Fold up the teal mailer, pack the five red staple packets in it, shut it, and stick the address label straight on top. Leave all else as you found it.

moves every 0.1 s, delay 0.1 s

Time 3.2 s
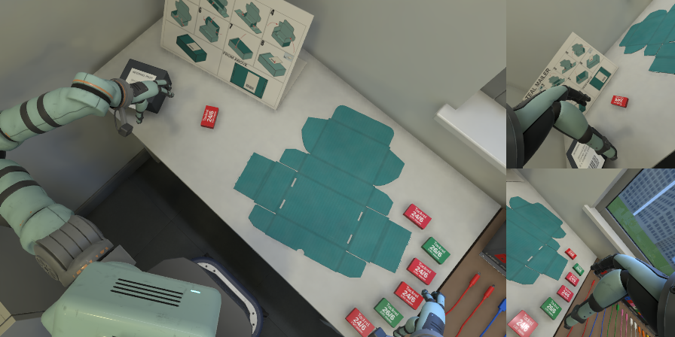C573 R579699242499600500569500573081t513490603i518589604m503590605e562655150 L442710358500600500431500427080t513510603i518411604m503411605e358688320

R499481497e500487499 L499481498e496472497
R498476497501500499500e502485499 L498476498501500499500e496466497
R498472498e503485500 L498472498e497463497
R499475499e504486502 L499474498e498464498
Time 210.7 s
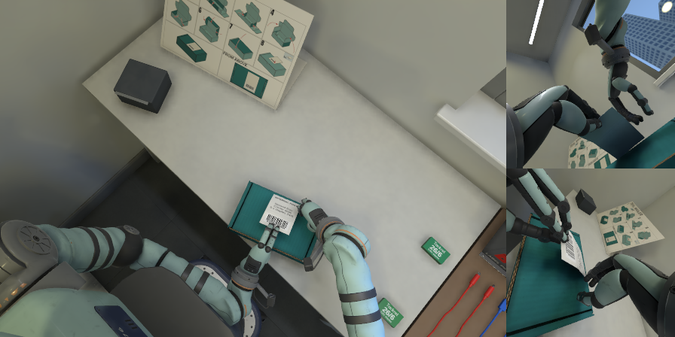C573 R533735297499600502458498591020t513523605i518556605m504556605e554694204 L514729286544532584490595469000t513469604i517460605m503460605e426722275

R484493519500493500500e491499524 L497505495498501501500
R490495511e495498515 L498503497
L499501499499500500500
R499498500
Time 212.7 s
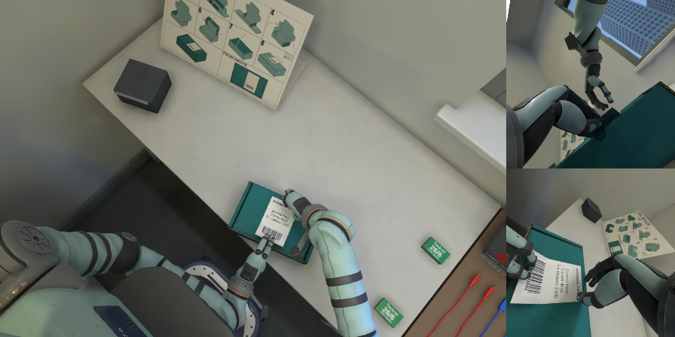C573 R526736300499600502452498588020t513523605i518556605m504556605e551695209 L512740282542550576482587453000t512469604i517461605m504460605e425723272

L499499500
hold
R494503502
R485511504
R483516504
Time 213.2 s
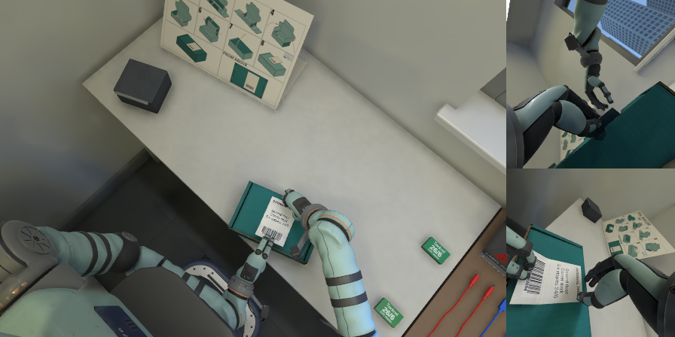C573 R524737301499600502452498588020t513523605i518556605m504556605e549696210 L512741282542550576482587453000t512469604i517461605m504460605e425723272

R489516502
R496511501 L499499500
hold
R499499499
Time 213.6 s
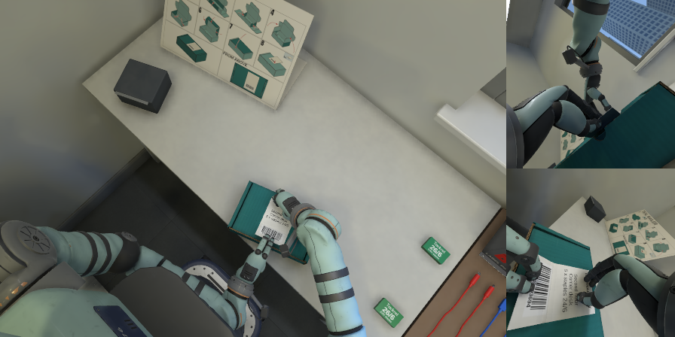C573 R520742302499600501452498588020t512523605i518556605m504556605e547698211 L512741282542550576482587453000t512469604i517461605m504460605e425723272

R498491498
R495488491t501500500
R491492479
R490501478
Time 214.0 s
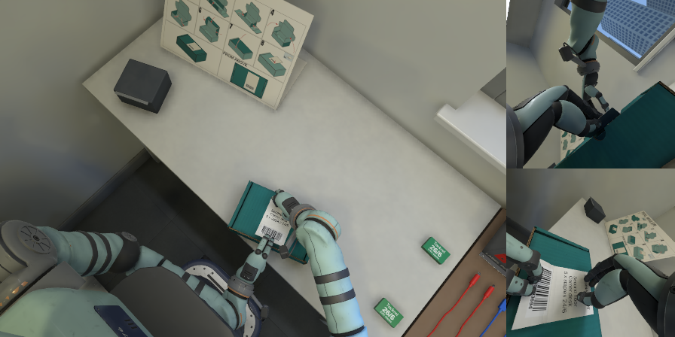C573 R519740299499600501452498588020t513523605i518556605m504556605e549698207 L512741282542550576482586453000t512469604i517461605m504460605e425723272

R493510487500499500500
R497511496 Lt501494498i500503499m500501500
R499505499 L499498501t501500500i500499500m500501500
L500497501t500501500m500499500
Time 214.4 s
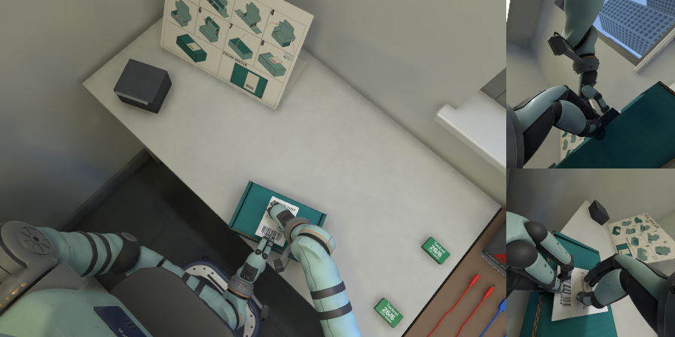C573 R517743294499600502451498587020t513523605i518556605m504556605e548700204 L512741282542550576482587453000t512469604i517461605m504459605e425723272

R499502500 L500496502t500502500i500498501m500498500
L500496502t500502500i500496501m500497500
Rt499500500 L500496502t500502500i500495501m500496500
Lt500507500i500489501m500490500
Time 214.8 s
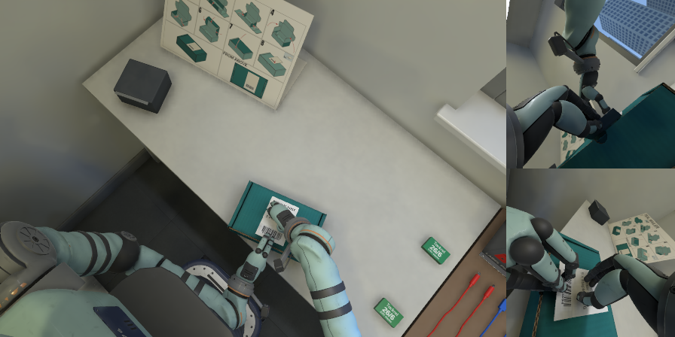C573 R517743294499600502451498587020t513523604i518556605m504556605e548700204 L512739282542550576482587453001t513472604i517460605m504457605e425723273

Lt500508500i500487501
Lt500508500i501490500
hold
Lt500503500
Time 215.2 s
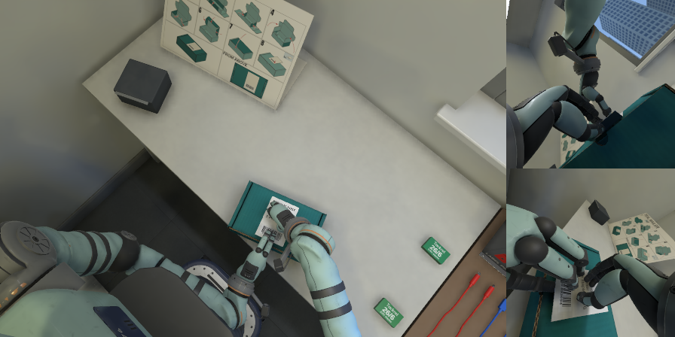C573 R517743294499600502451498587020t513523604i518556605m504555605e548700204 L512739283542550576482587453018t513480604i517449605m504448605e425723273

Rt499500500
Lt500500501
Ri500500501 L499498499t500499500
L498498498t500498500
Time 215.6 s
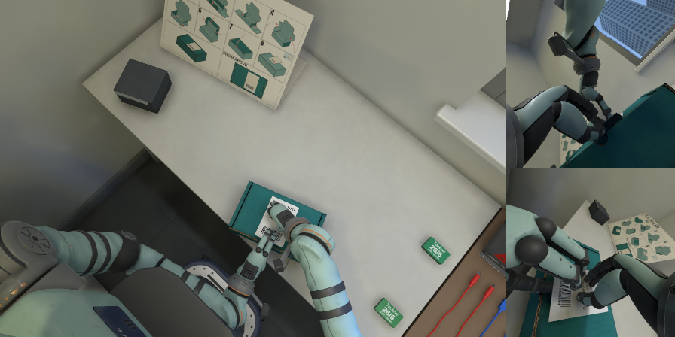C573 R517743294499600502451498587020t513523604i518555605m504555605e548700204 L512739283542550576482587453021t512482605i518448606m504448605e425723273

L498498496t500498500
L497498494t500497500
L496497492
Ri500502500 L495496491
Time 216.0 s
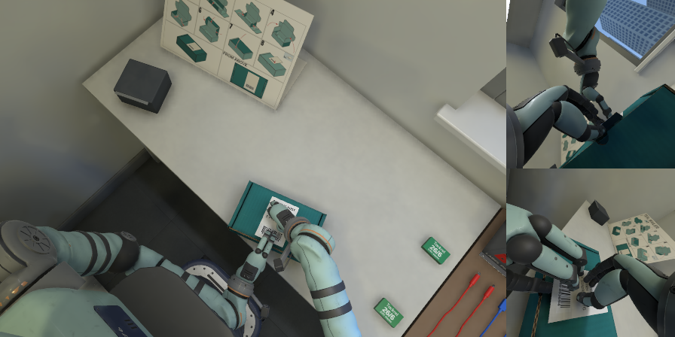C573 R517743294499600502451498587020t513522605i518554605m504555605e548700204 L512739282542550576482587453019t512480605i518448606m504448605e424723272

Ri500503500 L495497490t500498500
L496498491t500498500
Ri501503500 L497498494t500497500
L498498498t500496500
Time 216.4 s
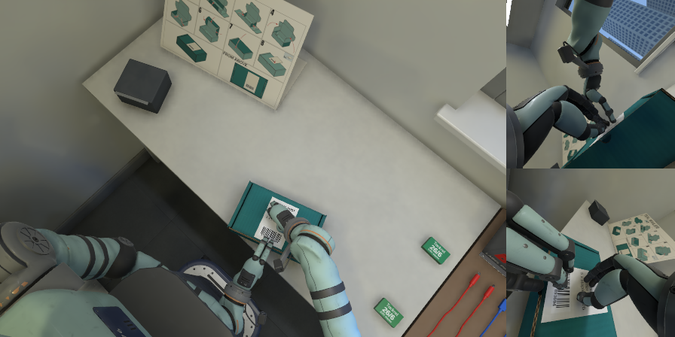C573 R517743294499600502451498587019t513523604i518555605m504555605e548700204 L510738277542550576482587453016t513477605i518448606m504448605e423724269

Lt500497500
Ri500502501m500500501
L499499500
R500498500 L488495503t500505500i500495500m500494500
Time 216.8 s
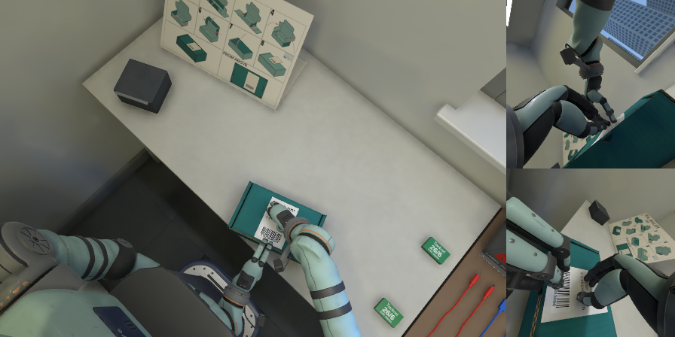C573 R517743294499600502451498587020t513523604i518556605m504555605e548700204 L510738277542550576482587453013t513474605i518448606m504448605e423724269

R500491500 L469489510t500511500i500489500m500489500e469503514
R496487494i499500500m500501500 L456485515t500515500i500485500m500486500e456502519
R490489484500501500500i499498500 L452484516m500489500e453499518
R488496479t501500500i500498499 L451484515e453495516
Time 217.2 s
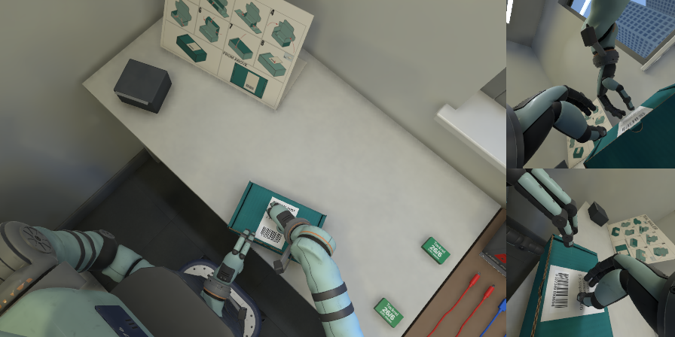C573 R515739291499600502452498588021t512523604i518557606m504556605e550700201 L494733283542550575482586452040t513487605i518434606m504434605e406724275

R490501479 L451484514e453491516
R493506485500500500500 L463487511
R497511494m500499500 L483493506
R500510499
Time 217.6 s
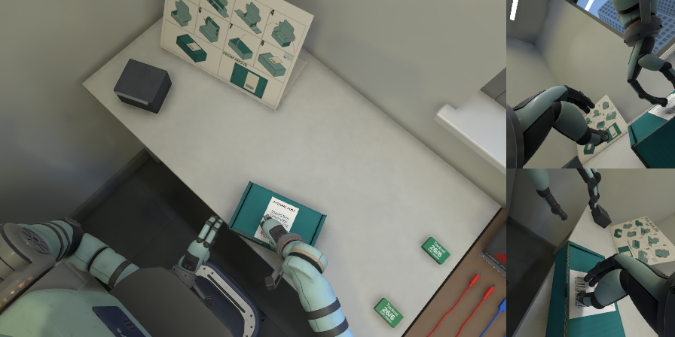C573 R512742285499600502452498588020t513523604i518555605m503556605e549702196 L479728287542550575482586453045t513490605i518432606m504432605e391721281

R500505499
R500501499 L500499499500500500500
L499499499
R500494499
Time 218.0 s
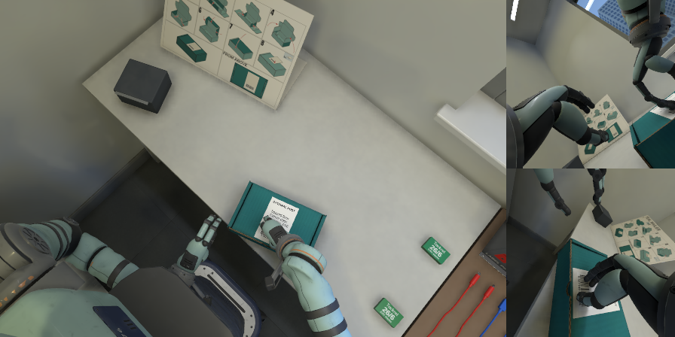C573 R512743285499600502452498588020t513523604i518555605m504556605e549702196 L479728287542550576482586453045t513490605i518432606m504432605e391721281

R500482499
R510474492500502500500t500494500i500506500m500507500e511491494
R529475478500504500500t500489500i500511500m500511500e518486476
R542478468499505500500m500510500e522481463
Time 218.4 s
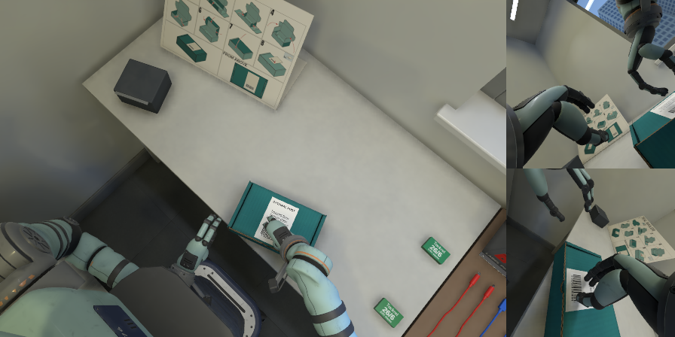C573 R518734281499600502455498589030t513518605i518561605m503561605e554698191 L479728288542550576482586453045t513490605i518432606m504432605e391721280

R547479465499506500500e520477459
R547479465499506499500e518474459
R546479465499506499500e515472459
R535484474499505500500e509478469
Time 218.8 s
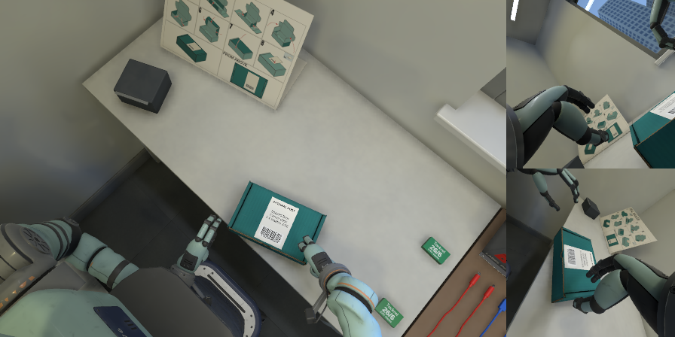C573 R539726266500600501463499593042t513512604i518566605m503567605e562687173 L479728287542550576482586453045t513490605i518432606m504432605e391721280

R516492488
hold
hold
hold
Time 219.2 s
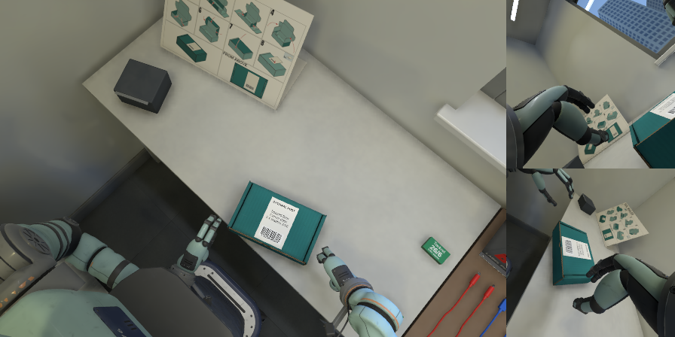C573 R544724263500600500465500594042t513512604i518566605m503567605e562685170 L479728287542550576482586453045t513490605i518432606m504432605e391721281

hold
R499498499
hold
hold
hold
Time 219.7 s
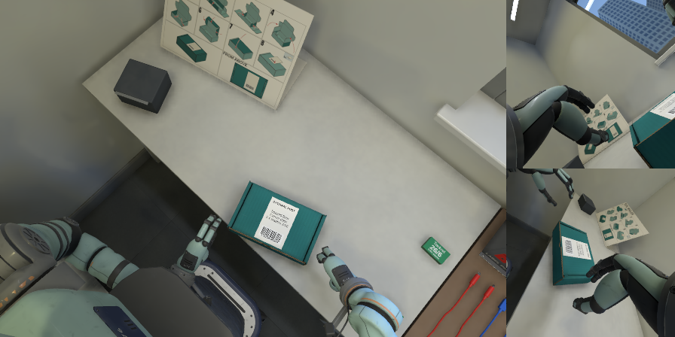C573 R544724263500600500465500594042t513512604i518566605m503567605e563685170 L479728287542550576482586453045t513490605i518432606m504432605e391721280

hold
hold
hold
hold
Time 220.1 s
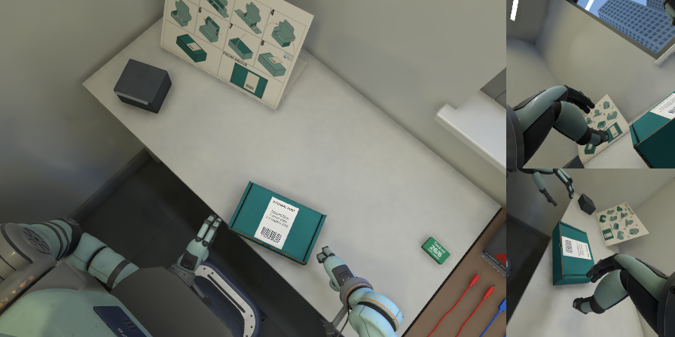C573 R544724263500600500465500594042t513512604i518566605m503567605e563685170 L479728287542550576482586453045t513490605i518432606m504432605e391721280

hold
hold
hold
hold
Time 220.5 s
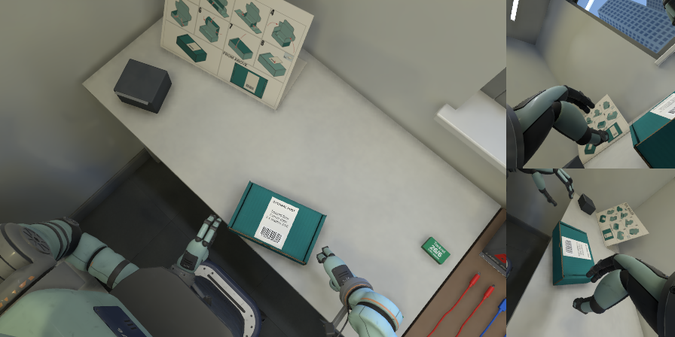C573 R544724263500600500465500594042t513512604i518566605m503567605e563685170 L479728287542550576482586453045t513490605i518432606m504432605e391721280

done
